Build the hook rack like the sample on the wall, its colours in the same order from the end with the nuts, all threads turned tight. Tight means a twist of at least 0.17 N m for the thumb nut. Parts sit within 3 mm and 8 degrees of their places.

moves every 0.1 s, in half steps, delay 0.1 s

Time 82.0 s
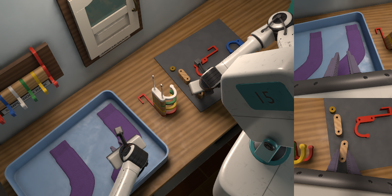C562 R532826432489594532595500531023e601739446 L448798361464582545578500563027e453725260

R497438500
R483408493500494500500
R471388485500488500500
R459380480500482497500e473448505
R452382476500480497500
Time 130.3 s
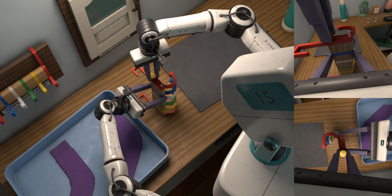C562 R485771418500600500404500471022e558714432 L490791414569550553561500421073e465750307

R500500500500610500500
R500500500502612499500e500488497
R500500500502612499500
R500500500500612500500
R498500501500612500500
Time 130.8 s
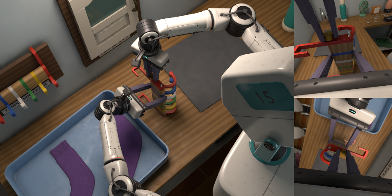C562 R485771418500600500428500570022e558712432 L490791414569550553561500421073e465750307

R498500501500612500500
R498500501502610499500
R498500501502610499500
R498500501500612500500e500486497
R498500501500612500500
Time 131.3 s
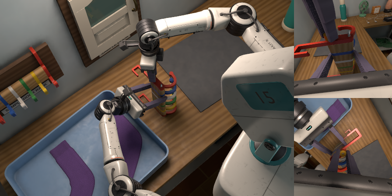C562 R485771418501600500526500597022e558711432 L490791414569550553561500421073e465750307

R498500501502612499500
R498500501502612499500
R498500501502612499500
R500500503502612499500
R498500501502610499500
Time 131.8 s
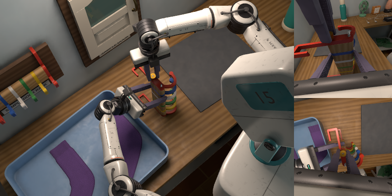C562 R485771418500600500599500514022e559707431 L490791414569550553561500421073e465750307

R498500501502610499500
R498500501502612499500
R500500503502612499500e499482493
R500500503502604499513
R500500500502564499500
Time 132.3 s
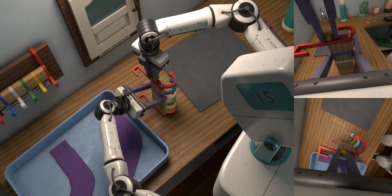C562 R485771418500600500568500427022e559705430 L490791414569550553561500421073e465750307

R500498500502522499500
hold
R500500500
hold
hold
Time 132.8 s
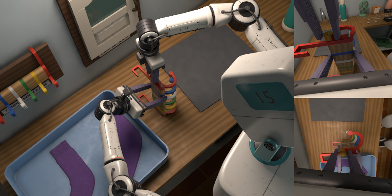C562 R485771418500600500545500411035e559703430 L490791414569550553561500421073e465750307

hold
R500500500499452498500
R500500500497406500500
R500500500498392501500
R500502500500390500500
R500500500500388500500
